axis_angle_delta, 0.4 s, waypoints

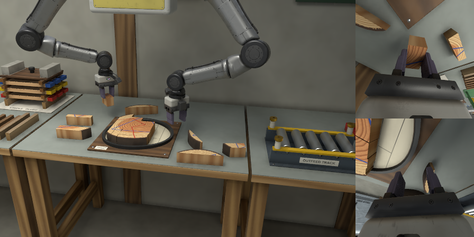R -10 -169 900, 0 0 -100, 68 -73 0, 51. L 165 204 925, 0 0 -100, -68 73 0, 34. Base. Camera -1248 -352 1454, 91 13 -40, 15 -99 2

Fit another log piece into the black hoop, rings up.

right position: -3.8 -10.7 -0.2; rotation: -0.01 0.00 1.00 24.1
left position: -3.5 -8.3 0.0; rotation: 0.00 0.00 -1.00 46.9; gripper: 2.6
base: 0.0 0.0 0.0
